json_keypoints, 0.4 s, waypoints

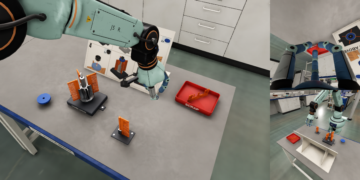R 593 -117 180, 24 -14 -96, 85 52 13, 20, tips 0 -18 146, 15 9 147, -15 9 146. Base. Camera 163 -342 704, 55 41 -73, 60 -80 1
{"arm": {"points": [564.7, -99.7, 294.9, 576.3, -126.7, 176.9, 609.8, -106.3, 182.2], "thumb": [0.0, -17.7, 146.4], "index": [15.0, 9.3, 146.5], "middle": [-15.5, 9.2, 146.2]}, "base": [0.0, 0.0, 0.000]}

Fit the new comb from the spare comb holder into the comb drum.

{"arm": {"points": [470.4, -71.7, 283.9, 450.6, -74.9, 164.0, 490.1, -68.8, 163.9], "thumb": [0.0, -18.1, 146.5], "index": [15.3, 9.4, 146.6], "middle": [-15.1, 9.0, 146.2]}}
